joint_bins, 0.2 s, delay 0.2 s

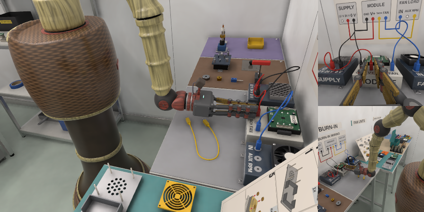R joints 38 52 65 57 159 80 2, 646 -364 78, 95 -31 -8, -31 -95 1, 21. Torso joints 427. Base. Camera 351 -932 541, 1 81 -58, 99 -8 -10

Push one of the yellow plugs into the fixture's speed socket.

151 104 132 146 76 112 80 56 128 128 128 128
